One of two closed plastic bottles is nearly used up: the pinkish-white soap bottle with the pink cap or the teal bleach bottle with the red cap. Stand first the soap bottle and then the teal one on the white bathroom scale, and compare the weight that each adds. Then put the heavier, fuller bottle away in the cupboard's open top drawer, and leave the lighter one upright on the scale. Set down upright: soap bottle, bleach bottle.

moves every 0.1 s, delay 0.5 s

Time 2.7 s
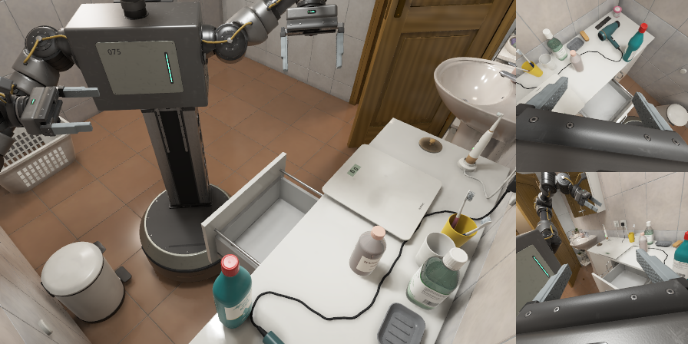C549 R405619399598507518518505402110e307667399 L528604419504573432401512507110e548573521

hold
L501500499
L504501496499499501500
L511504491497498503500
L520507485494496506500e514519495
L529512478492493508500e518526493
L536518472491491509500e521531489
L541526467491489509500e525539483
L545534462491488509500e526544479
L546545458492486509500
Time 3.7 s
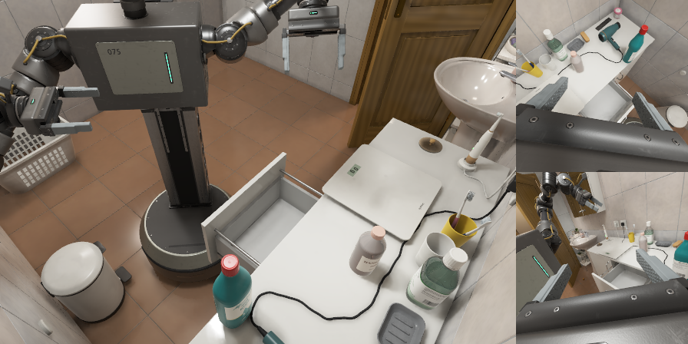C549 R405619399598507518518505402110e307667399 L531605417504572430401510505110e551577520

L544555457494485508500e523550469
L539564456496485506500e520552463
L531570457498485504500e516551460
L523574459501486502500e512548456
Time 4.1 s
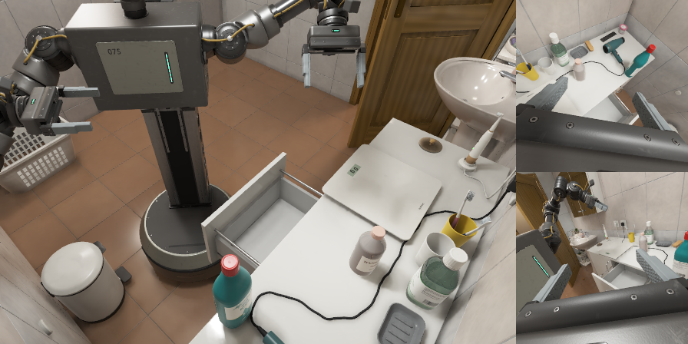C549 R405619399598507518518505402110e307667399 L545613406504564423400498492110e560591514

L514574462503487499500e507543455
L507571466504489496500e503540454
L501564471504491495500e501534458
L498555477505493494500e498527462
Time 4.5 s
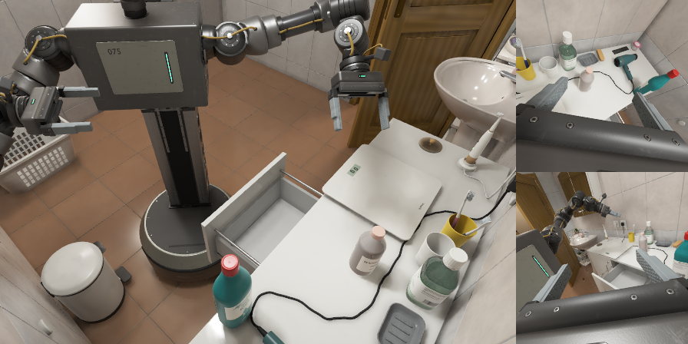C549 R405619399598507518518505402110e307667399 L561634390512559420404486475110e568610501

L496545481504495494500e495521467
L495533486503496494500e496515474
L495524491502497495500e495510480
L497512495e497506489
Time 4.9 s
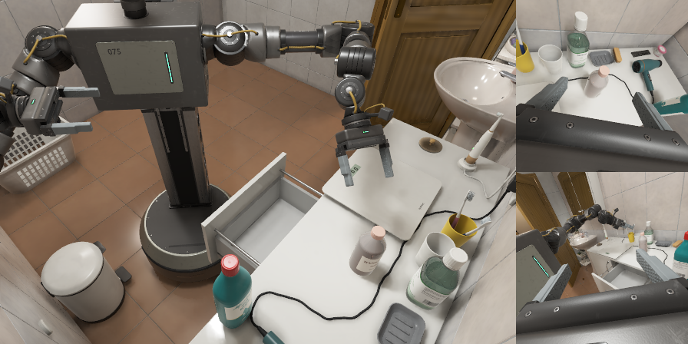C549 R405619399598507518518505402110e307667399 L567662376525561425409489460110e570625484

L498505498501500499500
hold
hold
hold
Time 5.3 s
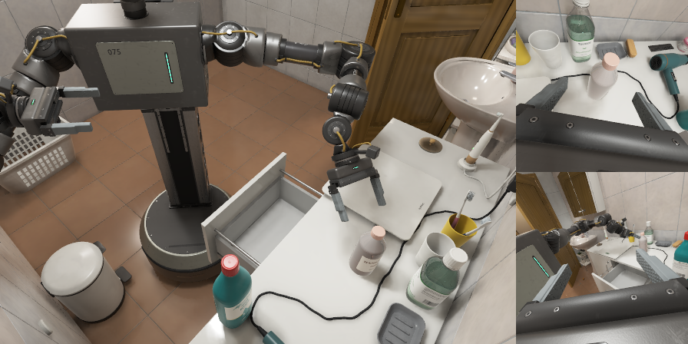C549 R405619399598507518518505402110e307667399 L565678369535563431411498454110e569632473

L502504496
L505509490
L509516483
L511519478
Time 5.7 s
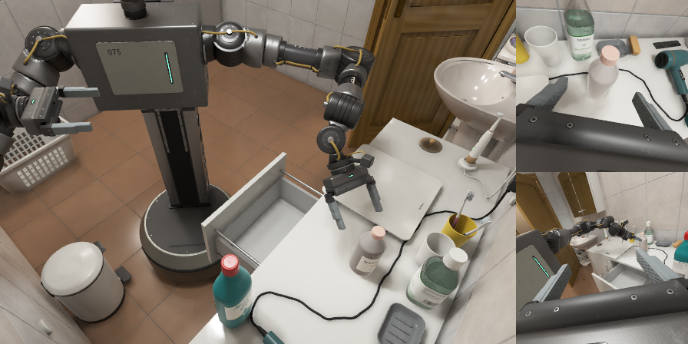C549 R405619399598507518518505402110e307667399 L565680368536563431412500453110e569633472

L512521475
L512521475
L510519479
L508515483
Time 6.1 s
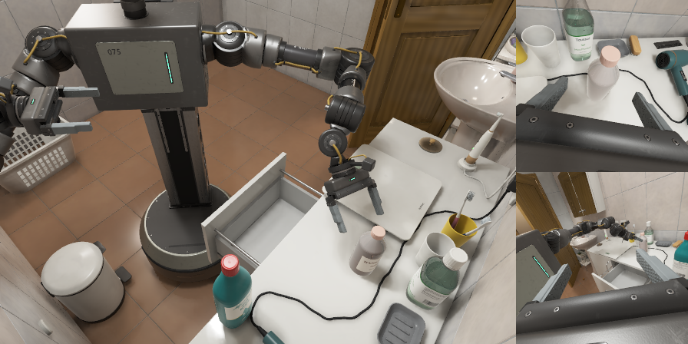C549 R405619399598507518518505402110e307667399 L567683364536563432412500453110e568635470

L506510487
L505507491
L502504495
hold
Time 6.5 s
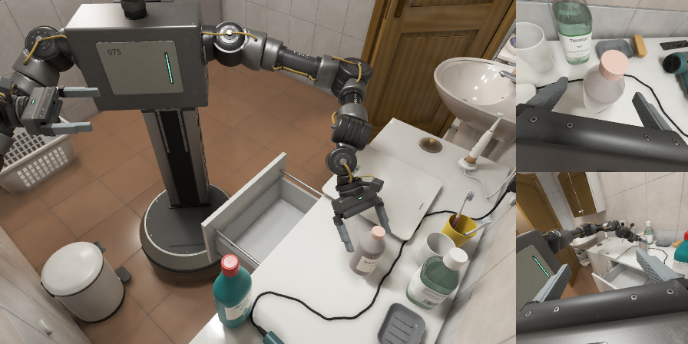C549 R405619399598507518518505402110e307667399 L571692355536564432412500453110e566640464

hold
L500499500500500499460
L500500500500499499460
L500500500500500500460
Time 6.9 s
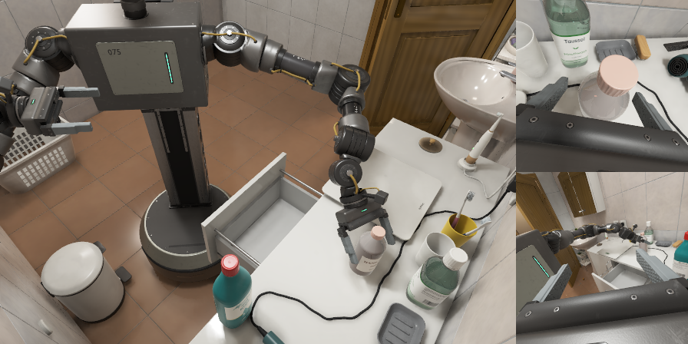C549 R405619399598507518518505402110e307667399 L573695351536564432412500453110e565642461

L500500500500500500460
L500499501500500500460
L500500500500500500460
L500500500500500500490
L500500500500500500490
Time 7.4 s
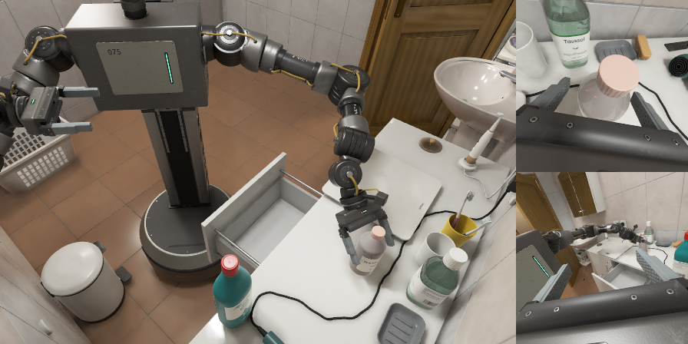C549 R405619399598507518518505402110e307667399 L573695351537563432412500453089e565642460

L500500500500500500490
hold
hold
hold
